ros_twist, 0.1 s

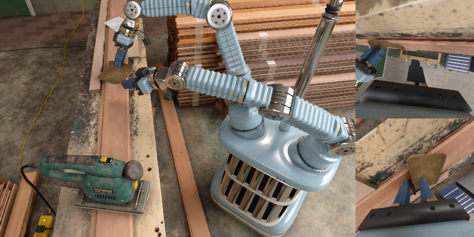R 313 -663 803, 44 -14 -88, 82 46 34, 28. L 425 -504 833, 24 -88 -42, 96 27 -1, 0. Camera 913 102 1438, -55 -42 -72, -60 80 -1

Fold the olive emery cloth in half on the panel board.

right_twist: {linear: {x: -0.005, y: -0.001, z: -0.003}, angular: {x: 0.00, y: 0.00, z: 0.00}}
right_gripper: {position: 0.028}
left_twist: {linear: {x: 0.002, y: -0.005, z: -0.003}, angular: {x: -0.02, y: -0.07, z: -0.05}}
left_gripper: {position: 0.000}
